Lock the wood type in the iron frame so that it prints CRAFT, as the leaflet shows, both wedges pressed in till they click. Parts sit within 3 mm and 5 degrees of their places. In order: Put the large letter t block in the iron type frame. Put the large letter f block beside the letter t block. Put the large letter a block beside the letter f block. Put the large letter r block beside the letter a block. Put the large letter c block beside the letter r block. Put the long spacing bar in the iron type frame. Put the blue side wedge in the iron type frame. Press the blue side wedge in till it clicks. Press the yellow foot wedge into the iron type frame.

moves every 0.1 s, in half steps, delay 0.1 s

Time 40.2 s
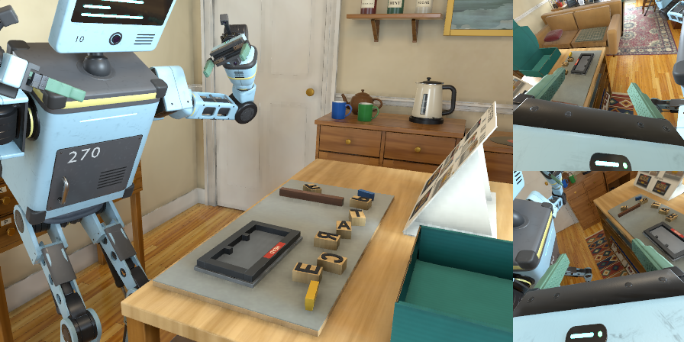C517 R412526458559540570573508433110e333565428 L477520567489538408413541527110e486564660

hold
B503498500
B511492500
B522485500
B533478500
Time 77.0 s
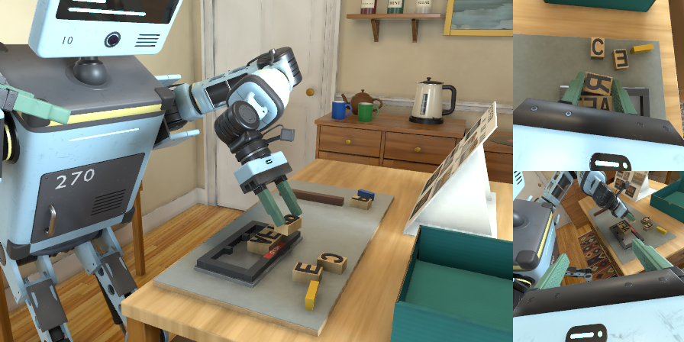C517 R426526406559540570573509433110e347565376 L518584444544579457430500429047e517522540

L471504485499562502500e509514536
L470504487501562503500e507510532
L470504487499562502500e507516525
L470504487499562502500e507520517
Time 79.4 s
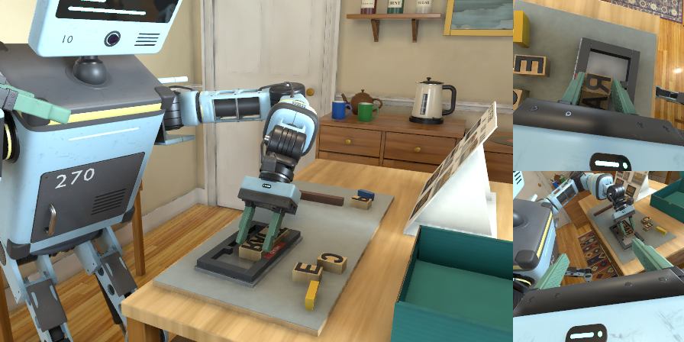C517 R426526406559540570573509433110e347565376 L502596438471578445412500547047e522543544

L500502500500500500510
hold
hold
hold
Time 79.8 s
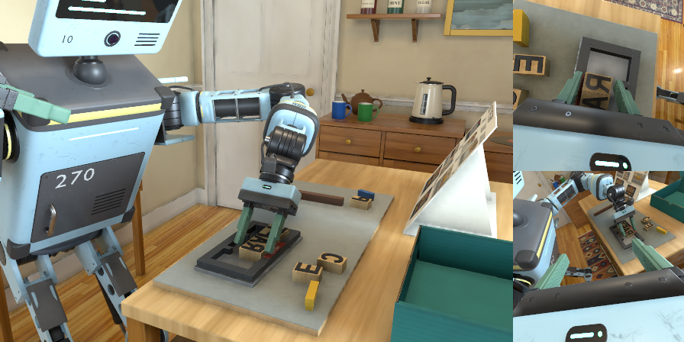C517 R426526406559540570573508433110e347565376 L502596438471578445412500547057e522543544

L500500500
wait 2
L500490500
L500476500500500500507
L506462499
Re500502500 L513458499501500498500e497476501
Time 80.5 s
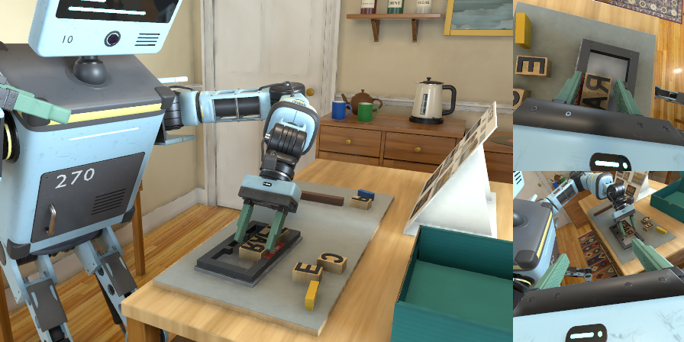C517 R426526406559540570573509433110e347565376 L502593438471578445412500547063e522541545

L528462495e496478495
L546472493504500498500
L567486491507500497500
L581496488508502496500
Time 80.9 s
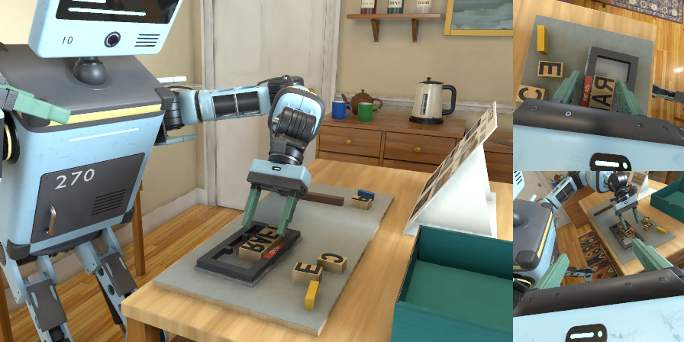C517 R426526406559540570573509433110e348565376 L510585437472580446412501547064e521538542

L584506487508502496500
L584506487508502496500
L574510491507500497500
L562514492507500497500
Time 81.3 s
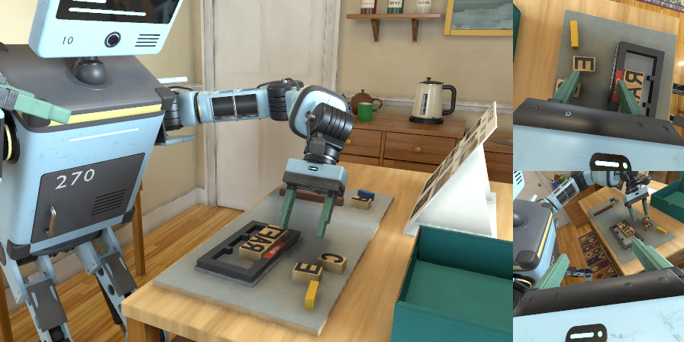C517 R426526406559540570573509433110e348565376 L528586435473583452412500548064e520541534

L545516495
L528518495
L514512497501500498500
hold
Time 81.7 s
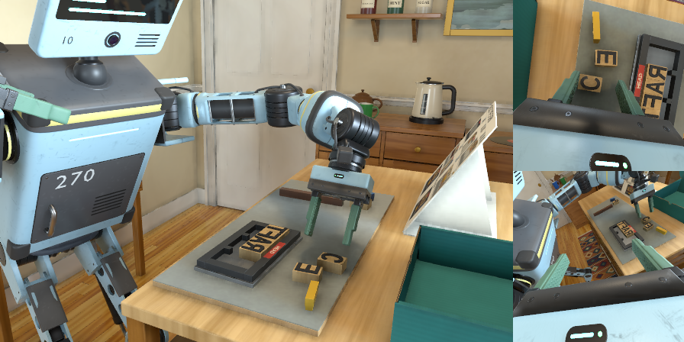C517 R426526406559540570573508433110e348565376 L537590434474585454413500548064e519543528

L500500500
hold
L500502500
L506514495498496499500
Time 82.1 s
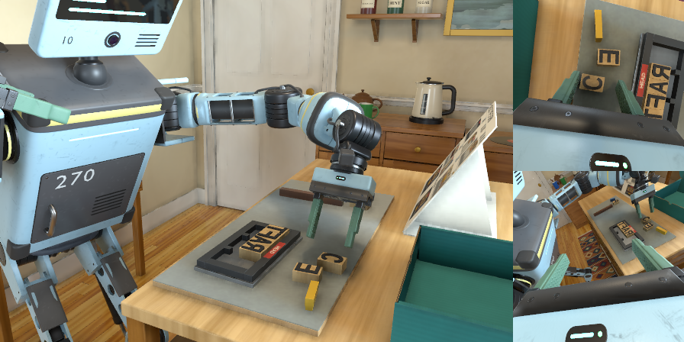C517 R426526406559540570573508433110e348565376 L537590434474585454413500549064e519543528

L511526491497494501500
L507534493
L502532497
L500524500
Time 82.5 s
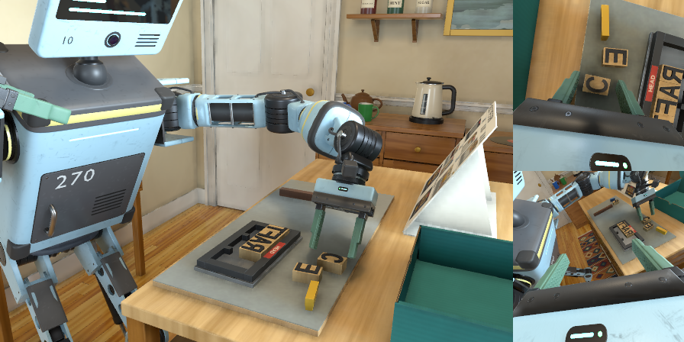C517 R426526406559540570573509433110e348565376 L538596432475584452411500546064e519547527

L499516502
L502508501
hold
L500500500
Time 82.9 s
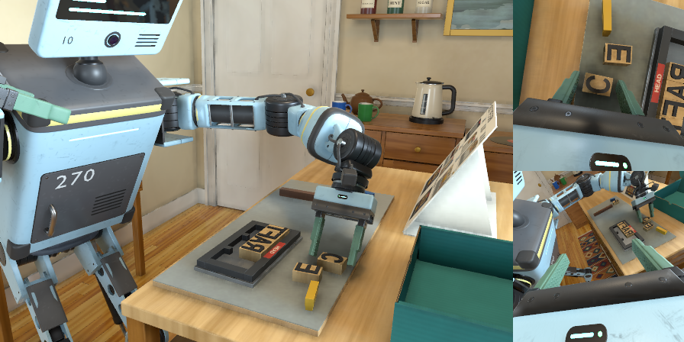C517 R426526406559540570573509433110e348565376 L538599432476584452411500546064e519548528

L498500499500500500472
hold
L500500500
hold
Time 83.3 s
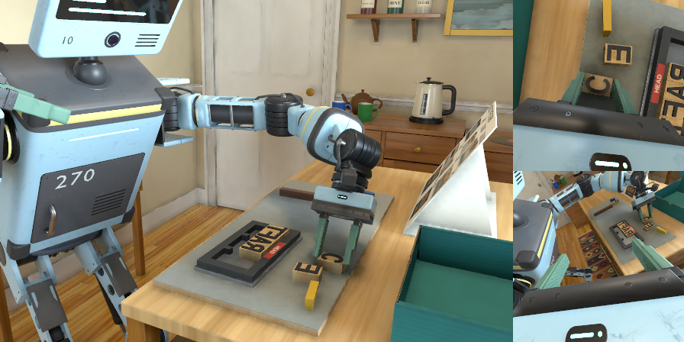C517 R426526406559540570573509433110e348565376 L538599432475584452411500546047e519548528

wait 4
Le499512504
L500498500
L500490500e499508504
L500476500
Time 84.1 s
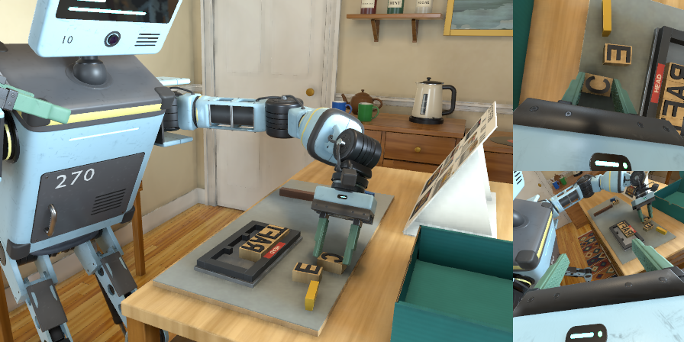C517 R426526406559540570573508433110e347565376 L538598432476584452411500546047e519550528

L500466500500496500500
L498456499500492500500
L491456499500480500500
L485462497501466498500
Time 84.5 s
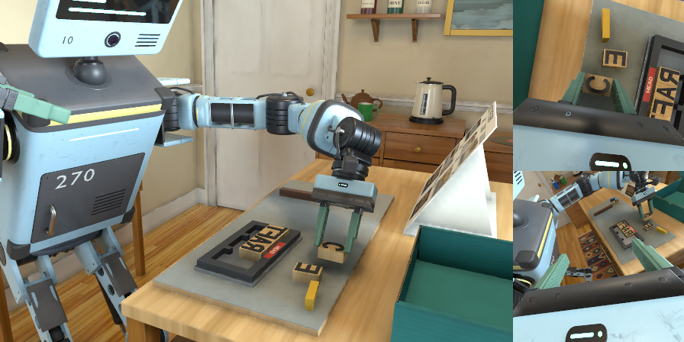C517 R426526406559540570573509433110e348565376 L538590432478584451409500542047e520545530

L480470498501452498500
L477480499500442500500
L477490499498438499500
L477496499500438500500
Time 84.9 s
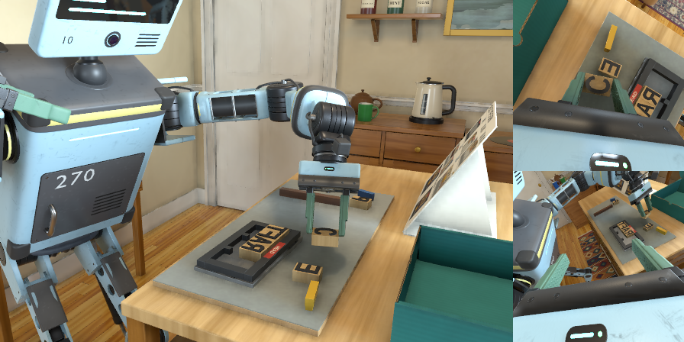C517 R426526406559540570573509433110e348565376 L533585432498585447400501505047e520537537

L477498499500438500500
L477500499500436500500e485452480
L476500500500436500500
L473498501500436500500
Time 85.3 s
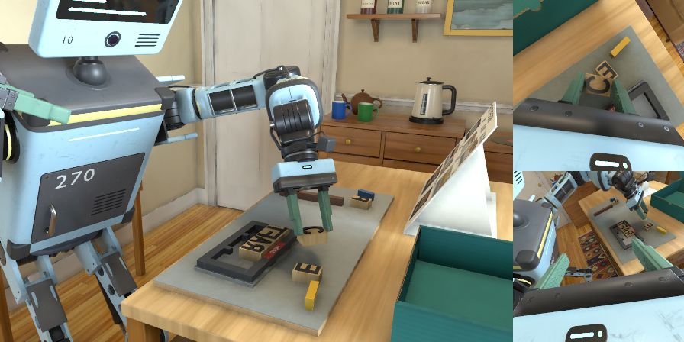C517 R426526406559540570574508433110e347565376 L528584431522584451409500459047e517528533

L473500501500434500500
L474500502500434500500
L474500502501434498500e467478436
L473500501501434498500e463482433
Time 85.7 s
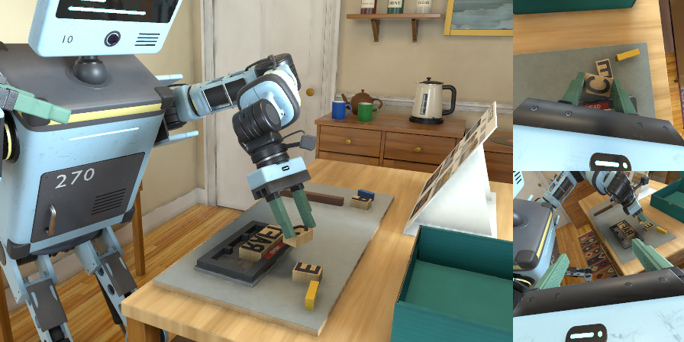C517 R426526406559540570573508433110e347565376 L522584432542585468439500421047e511522521

L470500501500434500500e462488435
L472500502498434499500e461494437
L471502504498434499500e459500436
L469502503500434500500
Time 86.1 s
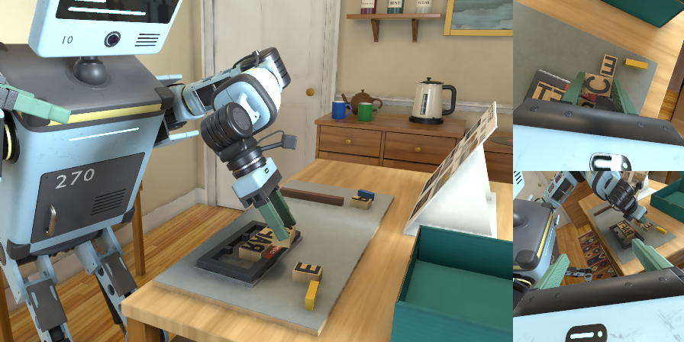C517 R426526406559540570573509433110e347565376 L516585432553585492485500401047e503521507

L470502501500436500500e457506443
L467502502500436500500e454508444
L467502502501436498500e454514447
L467504502500436500500
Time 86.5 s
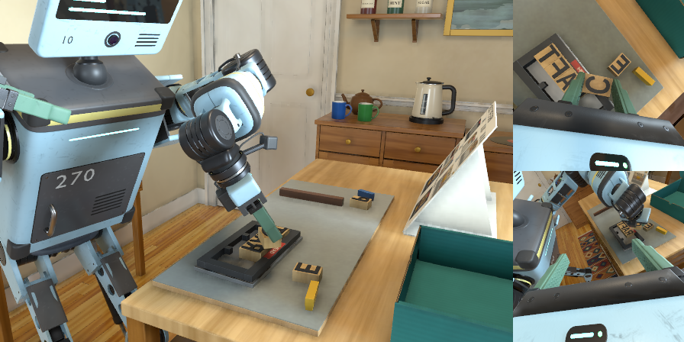C517 R426526406559540570573509433110e347565376 L509585433550585518534500406047e493523495

L467506502498436499500
L467508502498436499500
L470508501501442498500
L473508501500450500500
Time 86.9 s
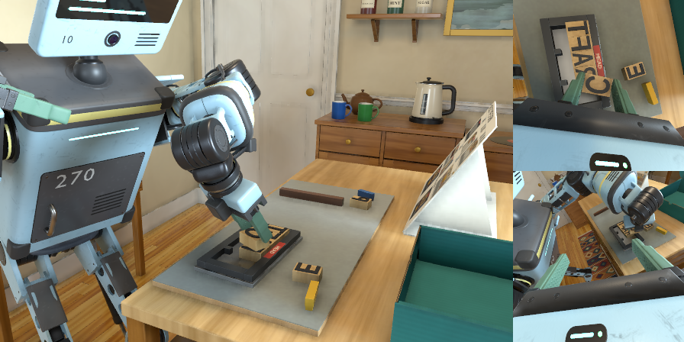C517 R426526406559540570573509433110e347565376 L502587433535585539574500433047e485530486

L478510500500464500500e487532484
L487512501500476500500e494526488
L494510501500486500500e497518491
hold
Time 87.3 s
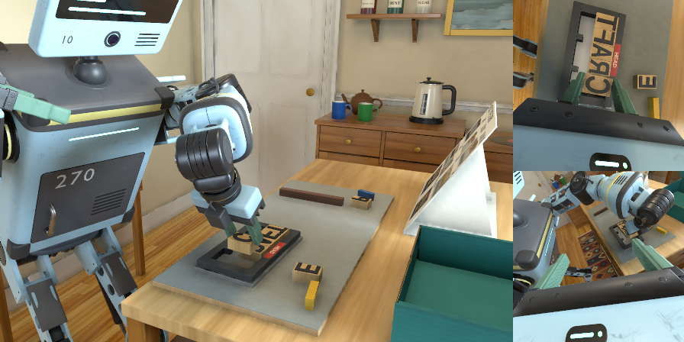C517 R426526406559540570573509433110e347565376 L498589433524585547588500453047e483535484

hold
hold
L501514503498502499500
L501528506e507496507
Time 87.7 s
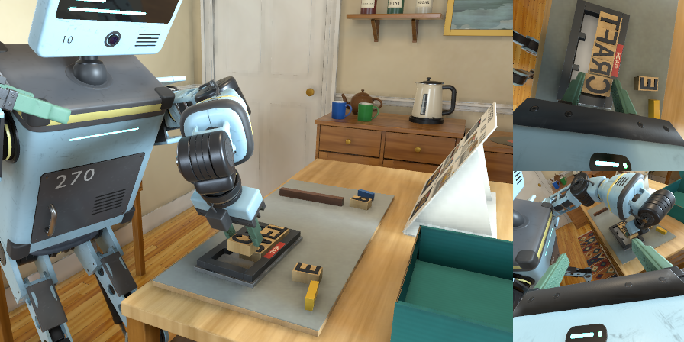C517 R426526406559540570573508433110e347565376 L497589433524585547589500454047e484535484

L502530504e502502501
L502524501499500502500e503506502
L504518501
L506510502
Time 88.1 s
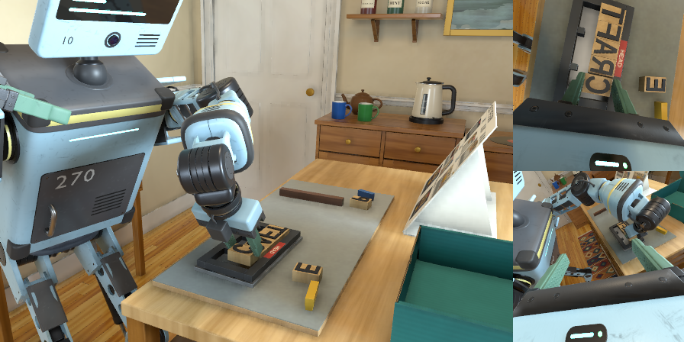C517 R426526406559540570573509433110e347565376 L498595434524585546589500453047e485536484

L503508502
L504504501
L503504499
L500502500500500500510
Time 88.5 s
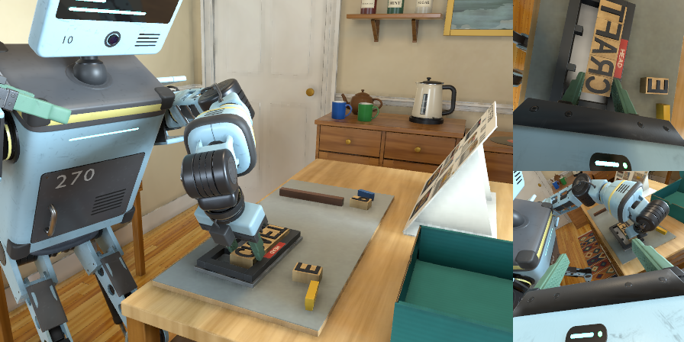C517 R426526406559540570573508433110e347565376 L499597434524585546589500453047e485537484

L500502500
hold
hold
hold
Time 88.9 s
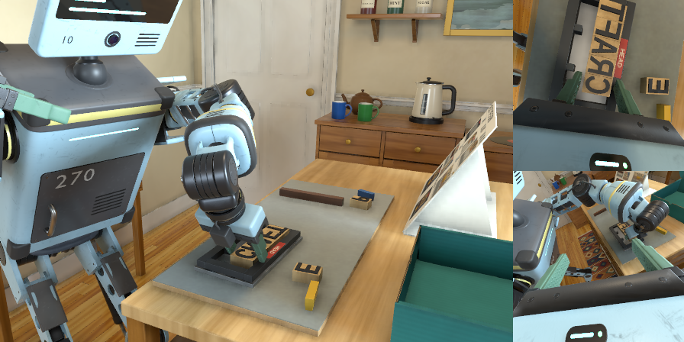C517 R426526406559540570573509433110e347565376 L499597434524585546589500454057e485537484

hold
L500488500
L500474500500500500477
L504462505500502500500
L510456514500508500500
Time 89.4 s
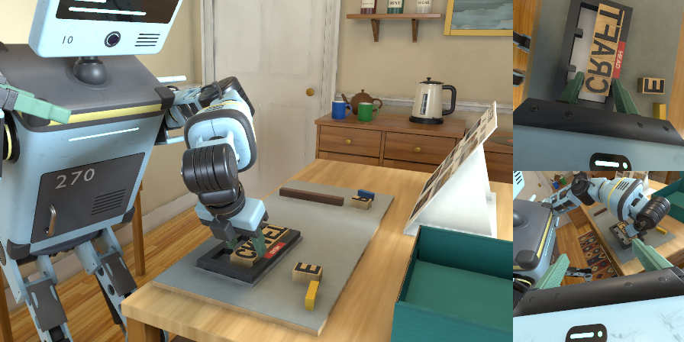C517 R426526406559540570573509433110e347565376 L499592435524585546588500453037e485534485

L523458533501518498500e525442537
L539462553503528499500e539432553
L554472574504538498500e556436580
L565484589504546498500e567446600
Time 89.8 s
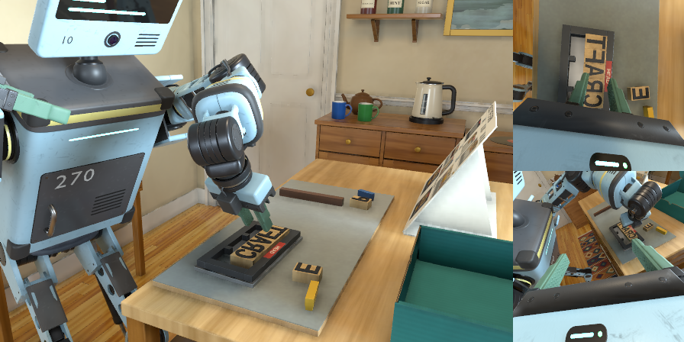C517 R426526406559540570573508433110e347565376 L507584445535584541577499436034e494521497

L569494597504550498500e566456611
L568498598504552498500e565474620
L568500598504552498500
L567500597504552498500
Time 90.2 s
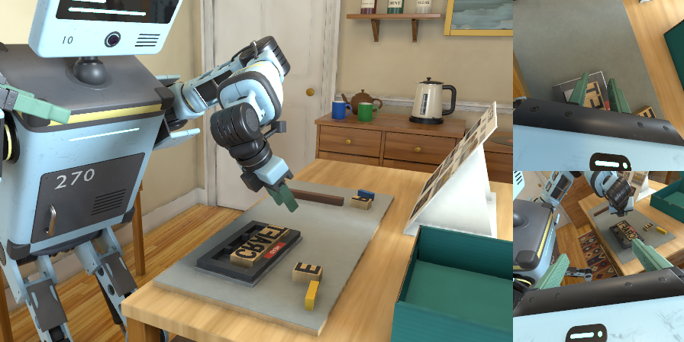C517 R426526406559540570573509433110e347565376 L522584467550582526546499411034e509514524

L567500597502552497500e543506646
L567502597502550497500e533518656
L568502598502550497500e516526664
L568504598502552497500e500538673
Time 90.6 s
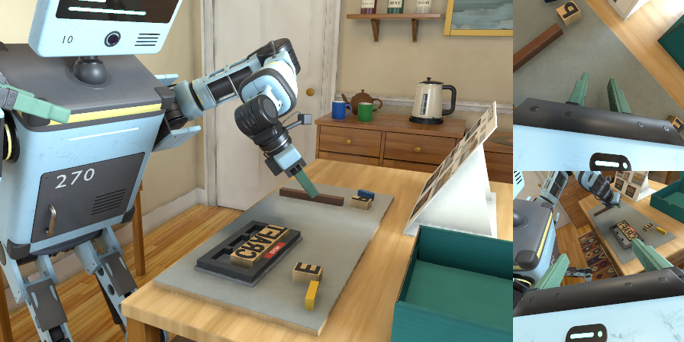C517 R426526406559540570573508433110e347565376 L538584488559580505508500400034e516517558

L567504597499552497500e483558676
L565506596499552497500
L556510585499546497500e459598644
L548512572499540497500e456602613
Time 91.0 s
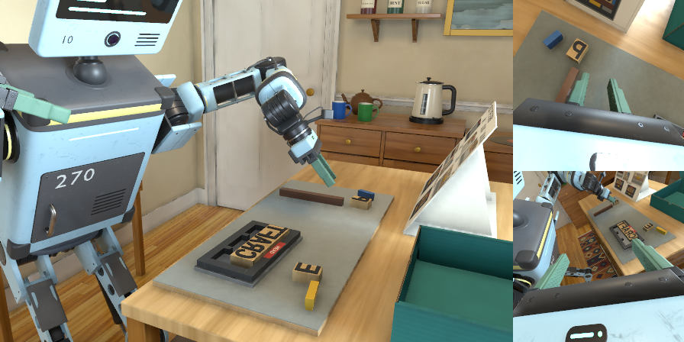C517 R426526406559540570573508433110e347565376 L551585508559579481470499405034e510534594

L537512552499528497500e462574576
L523512533501518498500e476542542
L510510517
L504504505500502500500
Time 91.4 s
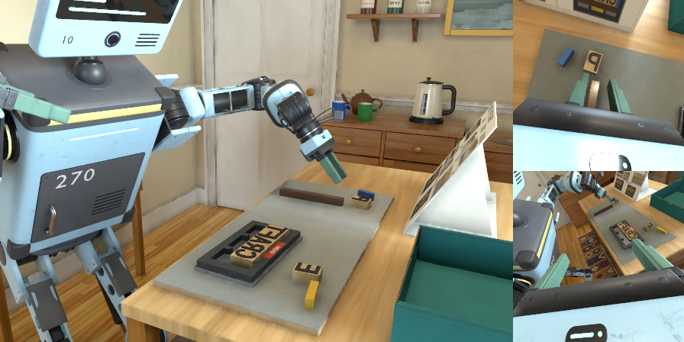C517 R426526406559540570573508433110e347565376 L557587517556578472456500410034e504545605

hold
hold
L507526493498496499500
L514550487
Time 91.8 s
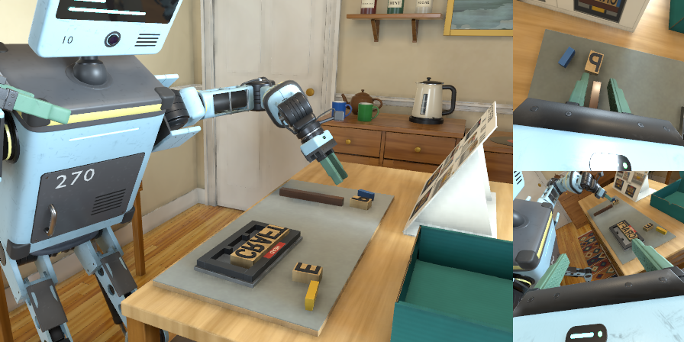C517 R426526406559540570573508433110e347565376 L558590516557577472457500410034e505545605

L510550490499498502500
L503536495
L500526500
L499518502
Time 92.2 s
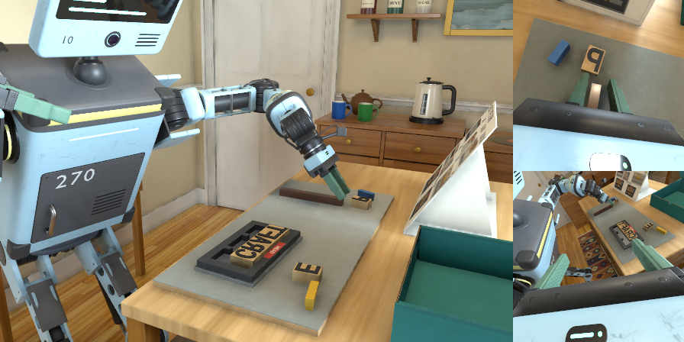C517 R426526406559540570573509433110e347565376 L559598515556578473458499409034e506546603

hold
L500502500
L500500500500500500466
hold
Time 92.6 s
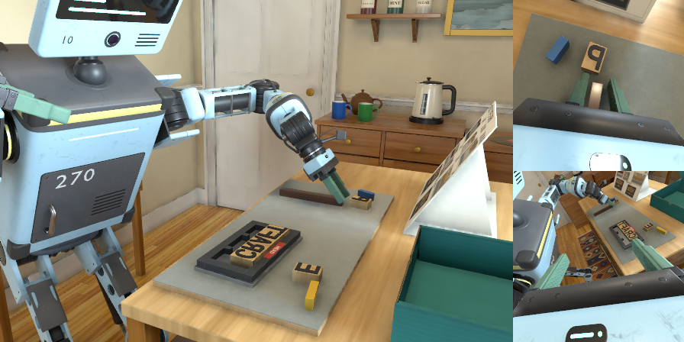C517 R426526406559540570573508433110e347565376 L559599515557578473458499409025e506546603

hold
hold
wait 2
L500488500
L498476499
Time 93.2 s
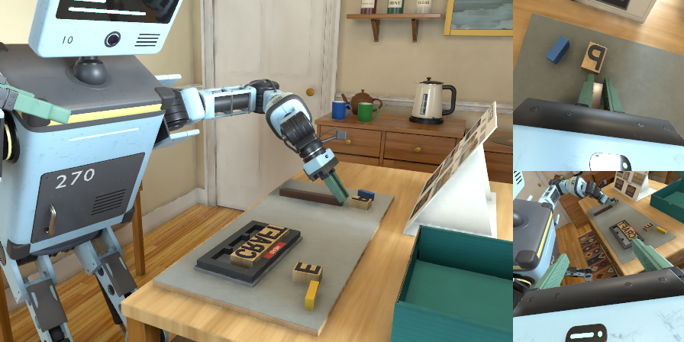C517 R426526406559540570573509433110e347565376 L559599515557578473458499409017e506546603

L496464495500502500500
L489456488500506500500
L474456467500518500500
L456460448500530500500
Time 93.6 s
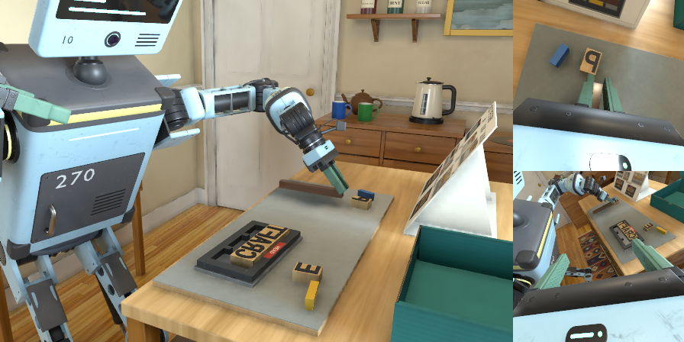C517 R426526406559540570573509433110e347565376 L557591513556578470454499411017e506544602

L437466425500542500500
L424472409500550500500
L418484404500554500500
L416494403502556501500e526472452
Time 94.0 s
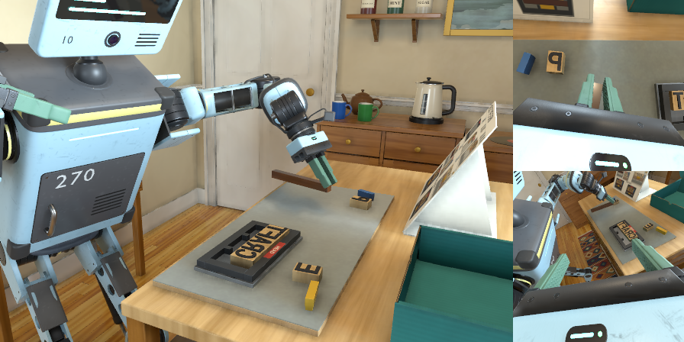C517 R426526406559540570573509433110e347565376 L543584496543577454428500431017e510540596

L416500403501556503500e527470443
L416500403499556502500e526470438
L413502404499556502500e526472428
L415502405500556500500
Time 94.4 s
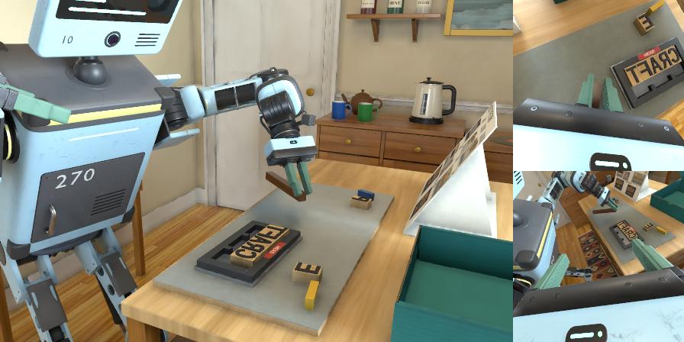C517 R426526406559540570573509433110e347565376 L524584474521578440406500467017e516534581

L417504406500556500500
L415506405499556502500
L417508406499556502500e514492395
L417508409500554500500
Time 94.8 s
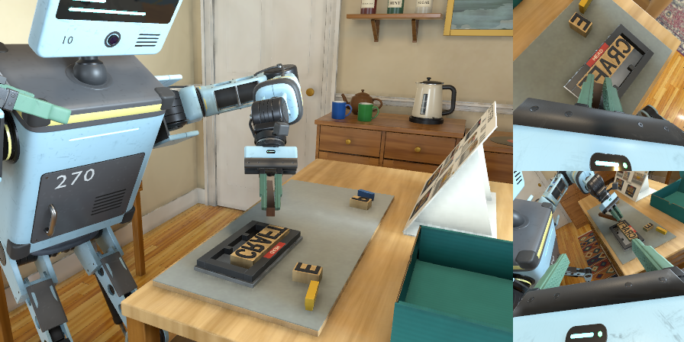C517 R426526406559540570573509433110e348565376 L505584454494578437400500509017e520531560

L426510420500548500500
L439514434499540502500
L458516452499528502500
L474514470500516500500
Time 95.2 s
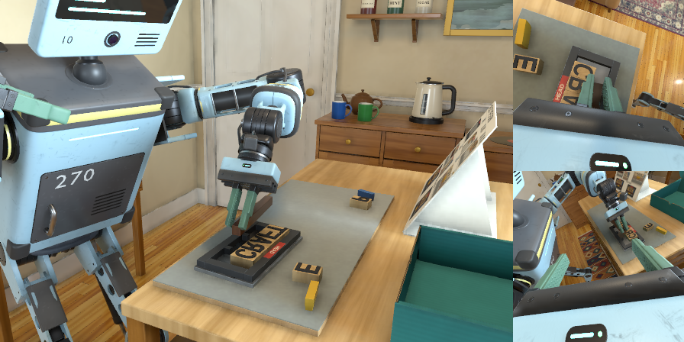C517 R426526406559540570573509433110e347565376 L490587437473578443409500542017e521536541

L487508486500508500500
hold
hold
hold
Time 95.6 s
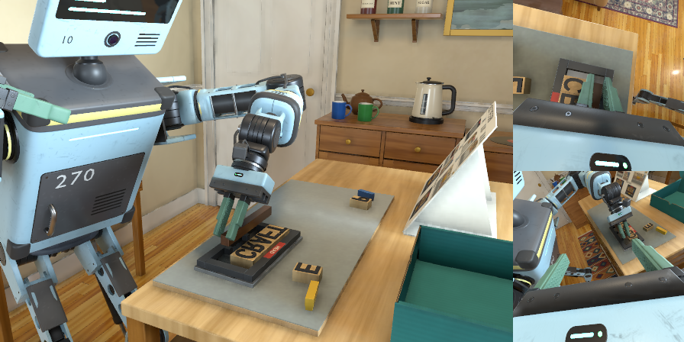C517 R426526406559540570573508433110e347565376 L488589434470578444411499546017e520537539

hold
L495500487498500499500
L489502473
L489506470
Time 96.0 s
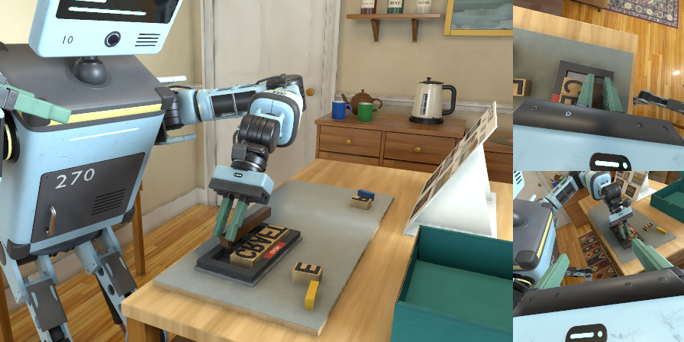C517 R426526406559540570573508433110e347565376 L487589431471577444411500546017e520537536

L493510475500498500500
L496512488497498501500
L499512497
L503512499
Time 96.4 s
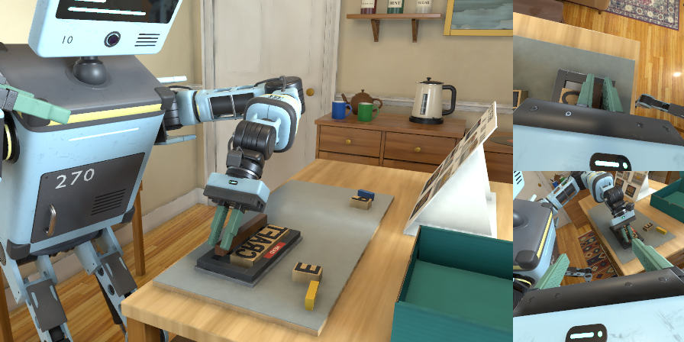C517 R426526406559540570573509433110e347565376 L486591428471577443411501546017e520538533

L504510498
L502506497502502501500
L501502498500504500500
L502500501496504502500
